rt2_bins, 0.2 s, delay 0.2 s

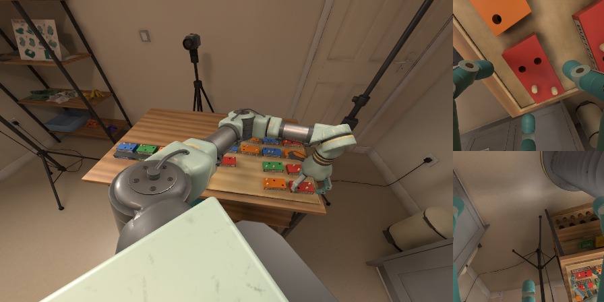R 312 -249 295, 0 0 -100, 0 100 0, 142, tips 0 -82 147, 71 41 147, -71 41 147. L 513 157 59, 1 0 -100, 65 76 0, 85, tips 0 50 147, 43 -25 147, -44 -25 147. Base. Head 55 45. Camera 72 66 576, 40 58 -71, 82 -57 0

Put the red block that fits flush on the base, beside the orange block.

0 128 128 128 128 128 128 0 128 128 128 128 128 128 128 128 128 128 128 123 128 128 128 119 128 127 128 128 127 128 128 127 128 128 128 128 128 128
